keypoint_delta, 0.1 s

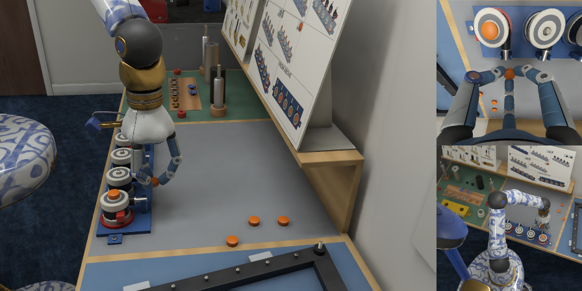R -117 403 593, 1 100 -1, 38 1 93, 17, tips 0 -16 147, 15 8 146, -15 8 146. Base. Camera 479, 1 49 87, 100 -1 0

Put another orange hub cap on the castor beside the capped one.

R462485525502500515491500487t500505498i494496497m505497497
